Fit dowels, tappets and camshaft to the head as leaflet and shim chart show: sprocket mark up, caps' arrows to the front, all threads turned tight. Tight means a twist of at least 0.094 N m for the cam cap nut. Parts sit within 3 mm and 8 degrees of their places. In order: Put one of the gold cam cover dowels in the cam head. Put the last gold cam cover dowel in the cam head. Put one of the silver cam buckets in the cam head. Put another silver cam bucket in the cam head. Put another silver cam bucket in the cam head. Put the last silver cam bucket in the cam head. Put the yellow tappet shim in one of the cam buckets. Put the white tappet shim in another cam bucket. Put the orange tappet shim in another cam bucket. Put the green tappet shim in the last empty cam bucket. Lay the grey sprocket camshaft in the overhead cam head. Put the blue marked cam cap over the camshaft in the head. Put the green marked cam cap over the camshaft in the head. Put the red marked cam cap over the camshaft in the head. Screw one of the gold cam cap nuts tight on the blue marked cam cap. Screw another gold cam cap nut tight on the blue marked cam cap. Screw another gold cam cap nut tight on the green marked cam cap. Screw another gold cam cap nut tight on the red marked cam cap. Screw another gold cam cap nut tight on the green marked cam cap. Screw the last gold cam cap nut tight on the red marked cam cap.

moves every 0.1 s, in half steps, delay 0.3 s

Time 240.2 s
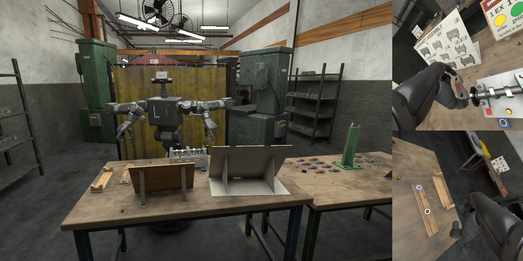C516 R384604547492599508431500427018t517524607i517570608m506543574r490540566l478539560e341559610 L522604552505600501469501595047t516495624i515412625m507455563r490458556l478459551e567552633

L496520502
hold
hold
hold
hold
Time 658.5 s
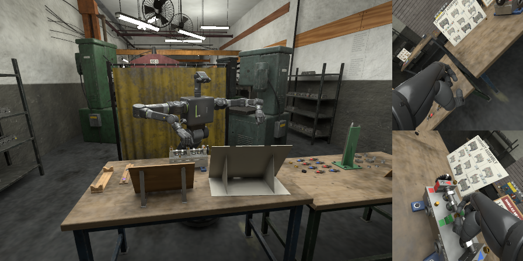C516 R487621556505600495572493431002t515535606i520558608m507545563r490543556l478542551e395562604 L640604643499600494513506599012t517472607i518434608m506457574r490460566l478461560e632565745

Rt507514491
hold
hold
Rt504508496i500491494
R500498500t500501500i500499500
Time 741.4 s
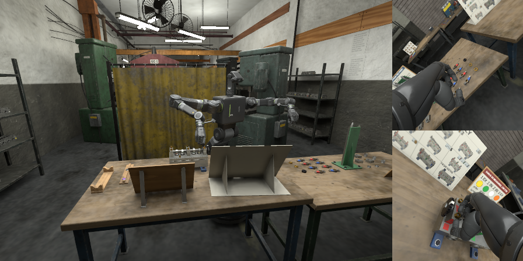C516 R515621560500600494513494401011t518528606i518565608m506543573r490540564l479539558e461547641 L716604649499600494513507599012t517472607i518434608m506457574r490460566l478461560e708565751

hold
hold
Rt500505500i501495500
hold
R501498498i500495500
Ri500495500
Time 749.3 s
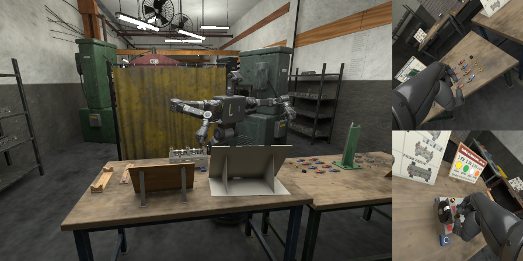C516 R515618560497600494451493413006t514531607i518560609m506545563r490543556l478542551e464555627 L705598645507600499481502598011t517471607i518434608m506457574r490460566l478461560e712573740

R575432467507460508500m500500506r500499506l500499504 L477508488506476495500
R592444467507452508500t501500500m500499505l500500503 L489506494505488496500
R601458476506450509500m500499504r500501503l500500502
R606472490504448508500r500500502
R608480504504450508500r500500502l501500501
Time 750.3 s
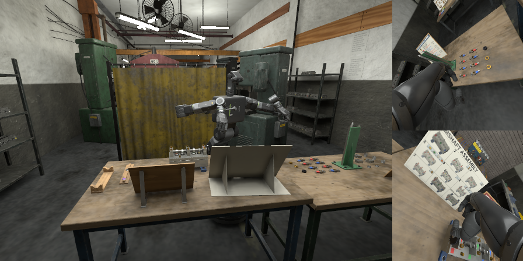C516 R553595554488599496517498401013t517527607i517566608m506544574r490541566l479540559e482565597 L695598639515598510447500585011t517471607i518434608m506457574r490460566l478461560e715583716

R582510547499466504500e560512457
R558514536500476503500
R533514522500486500500
R513510510
hold
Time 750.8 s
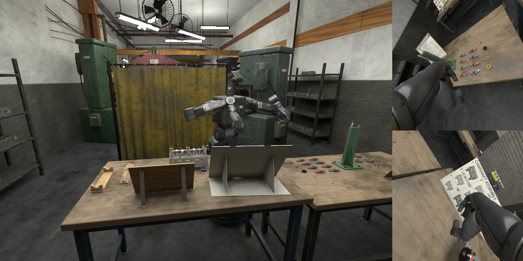C516 R578596566484598491550500413013t517527607i517566608m506544574r490541566l479539560e497568585 L695598639515598510447500585011t517471607i518434608m506457574r490460566l478461560e715583716

hold
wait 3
R499498502 L502500501
R498498503
hold
hold
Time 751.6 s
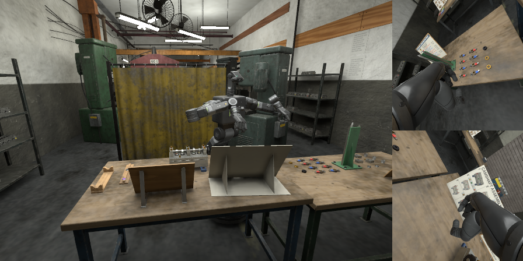C516 R581598568485598491553500415013t517527607i517566608m506544574r490541566l479539560e498568584 L695598639515598510447500585011t517471607i518434608m506457574r490460566l478461560e715583716

hold
L500498500
hold
hold
hold
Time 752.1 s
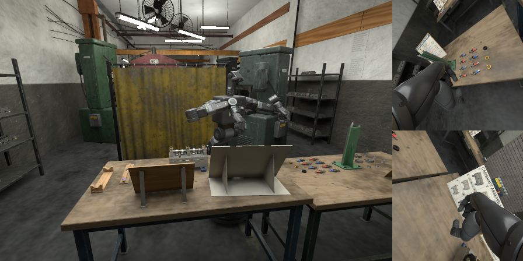C516 R580598568485598491553500415013t517527607i517566608m506544574r490541566l479539560e498568584 L695599640515598510447500585011t517471607i518434608m506457574r490460566l478461560e715583716

hold
hold
hold
hold
hold
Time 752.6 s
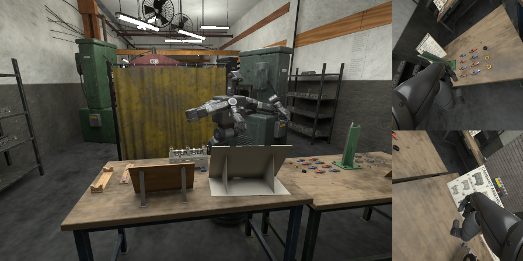C516 R580598568485598491553500415013t517527607i517566608m506544574r490541566l479539560e498568584 L695598639515598510447500585011t517471607i518434608m506457574r490460566l478461560e715583716

done
